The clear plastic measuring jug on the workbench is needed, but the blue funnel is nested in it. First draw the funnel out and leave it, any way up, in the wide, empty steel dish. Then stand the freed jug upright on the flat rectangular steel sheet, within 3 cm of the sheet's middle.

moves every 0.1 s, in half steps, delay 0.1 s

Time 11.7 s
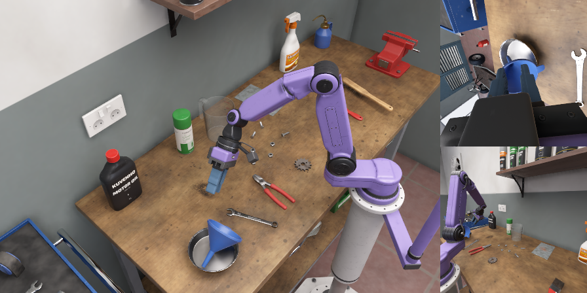C546 R484737431466578447537563568024e557654450

R490492613516508495500
R491490611515508496500
R490490610516508498500
R489492611518508496500
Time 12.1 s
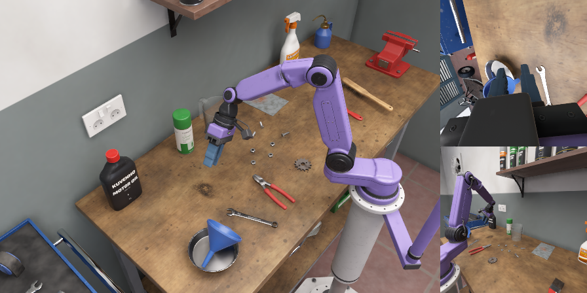C546 R482735455466585459543553573024e557654458

R489490611518508496500
R490490613518508496500
R490490613518508496500
R491492611518508496500
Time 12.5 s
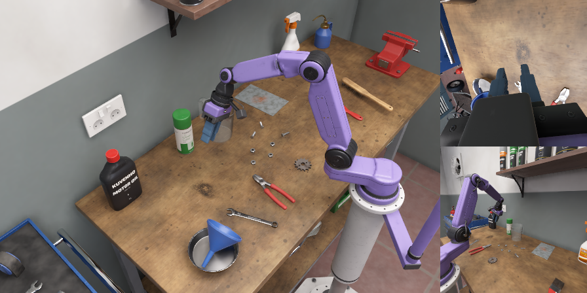C546 R479733480466590472549542577024e554657466

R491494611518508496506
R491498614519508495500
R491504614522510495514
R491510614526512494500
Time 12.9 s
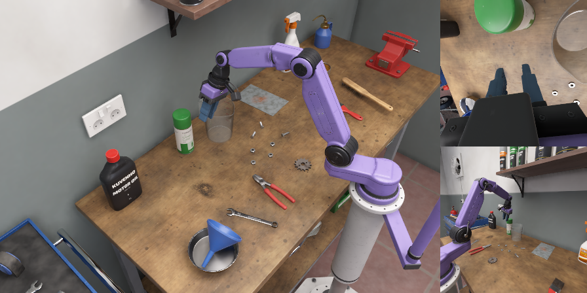C546 R477732505468594487555529578030e549661476

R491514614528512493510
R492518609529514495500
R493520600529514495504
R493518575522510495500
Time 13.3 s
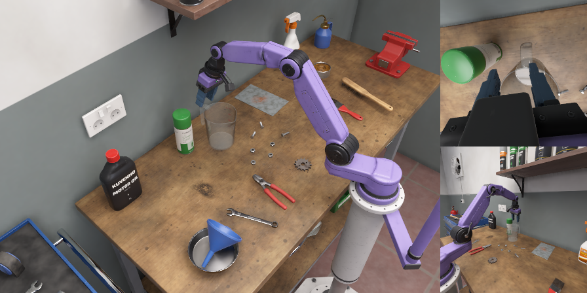C546 R476735530472596509563511577048e544668485

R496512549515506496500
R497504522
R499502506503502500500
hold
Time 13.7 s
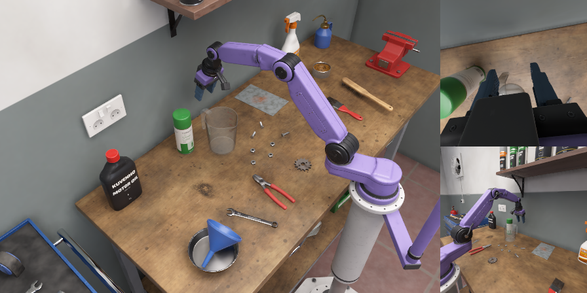C546 R475737542476595521567500574052e541673489

hold
R502502480
R506506459
R507518438499500498500
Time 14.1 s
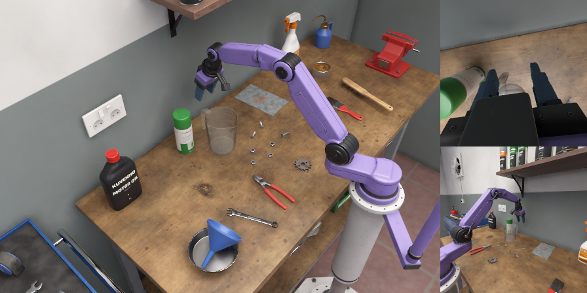C546 R475738541476595522568500574052e541672487

R507530431498502497500
R496552457
R489566496
R487560510
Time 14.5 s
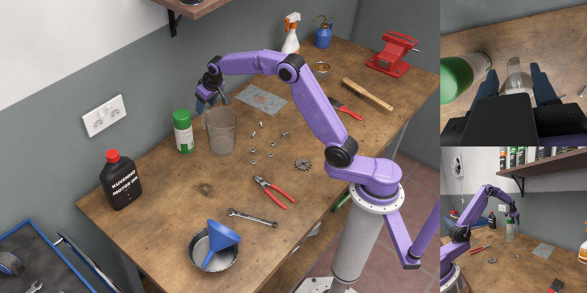C546 R475745529477595521568500573052e541668480

R489540509
R494520505
hold
hold
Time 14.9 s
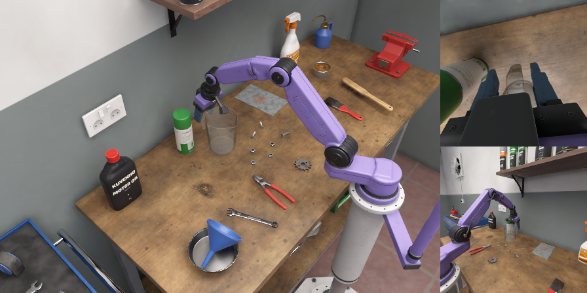C546 R473754531477595521568500573052e537673483

R500498500500500500460
R500500500500500500460
R500500500500500500460
R500500500500500500460
R502500499500500500490
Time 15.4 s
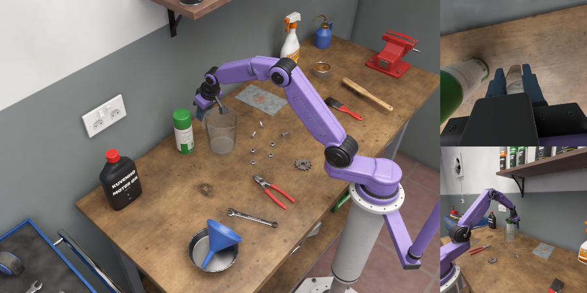C546 R473754531477595521568500573026e537673483

R502500499500500500490
R500500500500500500490
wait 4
R502482503
R506462511
